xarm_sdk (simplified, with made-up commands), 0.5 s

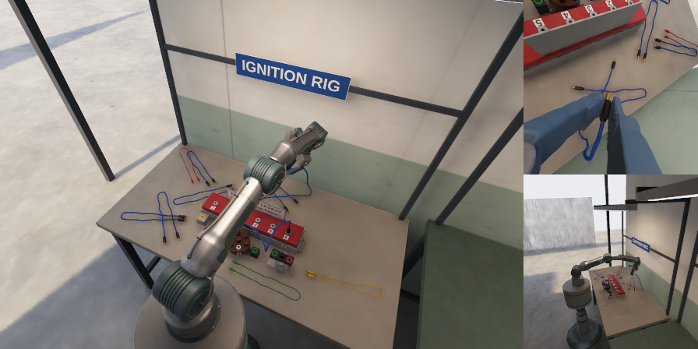R 695 -296 234, 6 39 -92, 90 37 22, 12. Base. Camera -274 -226 1179, 70 4 -71, 7 -100 2
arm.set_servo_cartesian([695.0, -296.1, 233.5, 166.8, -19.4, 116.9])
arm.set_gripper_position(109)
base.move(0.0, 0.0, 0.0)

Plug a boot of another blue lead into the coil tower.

arm.set_servo_cartesian([640.4, -384.2, 305.0, 171.6, -10.8, 116.3])
arm.set_gripper_position(3)
